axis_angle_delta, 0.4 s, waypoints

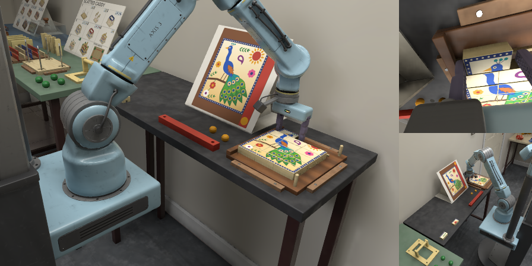R 528 -219 34, 0 0 -100, 0 -100 0, 64. Base. Camera -249 -681 443, 63 64 -45, 73 -68 4

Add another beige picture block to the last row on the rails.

position: -0.7 1.3 2.4; rotation: -0.36 -0.41 0.84 0.1
base: 0.0 0.0 0.0
